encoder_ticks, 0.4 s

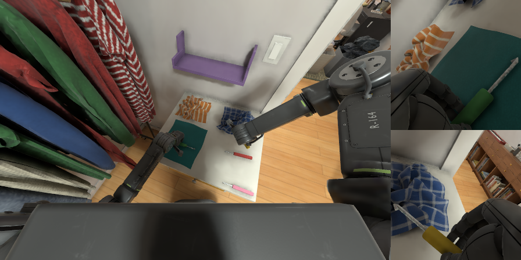R joints 100 30 -148 117 -135 72 -9, 450 -222 922, 14 8 -99, 47 -88 0, 11, tips 13 28 104, 18 52 105, 3 51 105, -11 50 102, -23 49 92. L joints 4 15 -29 103 7 -62 3, 459 105 839, 4 8 -100, -89 46 0, 11, tips 12 -27 105, 18 -51 106, 3 -50 105, -10 -48 103, -24 -46 92. Torso joints 838. Base. Head 0 57. Camera 126 25 1497, 54 -1 -84, 0 -100 2
3187,2392,360,3382,515,2863,1950,11,13,28,104,18,52,105,3,51,105,-11,50,102,-23,49,92,2088,2219,1717,3224,2125,1340,2085,11,12,-27,105,18,-51,106,3,-50,105,-10,-48,103,-24,-46,92,838,0,0,2048,2049,2700

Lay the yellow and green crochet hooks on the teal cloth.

3188,2393,360,3382,515,2863,1950,0,12,41,100,17,44,102,4,47,103,-10,46,101,-23,49,92,2088,2218,1716,3221,2124,1342,2084,0,12,-35,102,18,-46,105,3,-48,104,-10,-46,102,-24,-46,92,838,0,0,2048,2049,2699
